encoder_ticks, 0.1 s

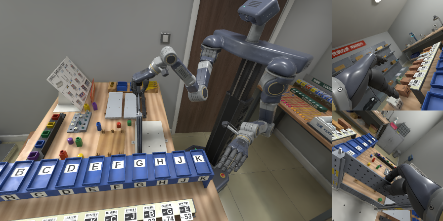R joints -33 65 32 82 -51 -92 8, 619 -171 1169, 9 -6 -99, 89 -44 11, 0, tips 16 41 124, 23 54 126, 9 54 125, -9 41 58, -20 37 57. L joints -53 -15 61 119 -10 -29 24, 516 311 1070, 73 15 -67, -65 -18 -74, 96, tips 15 12 123, 21 -106 124, 4 -106 125, -13 -107 122, -28 -104 102. Torso joints 664. Base. Camera 958 439 1610, -52 -60 -61, -80 60 10
1672,2787,2416,2985,1466,1005,2137,0,16,41,124,23,54,126,9,54,125,-9,41,58,-20,37,57,1444,1878,2744,3407,1938,1722,2322,96,15,12,123,21,-106,124,4,-106,125,-13,-107,122,-28,-104,102,664,0,0,2048

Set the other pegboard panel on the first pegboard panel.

1653,2723,2445,3003,1485,1051,2156,0,19,69,111,20,39,119,5,41,118,-10,41,58,-19,37,58,1443,1879,2745,3408,1938,1721,2321,96,15,12,123,21,-106,124,4,-106,125,-13,-107,122,-28,-104,102,664,0,0,2048
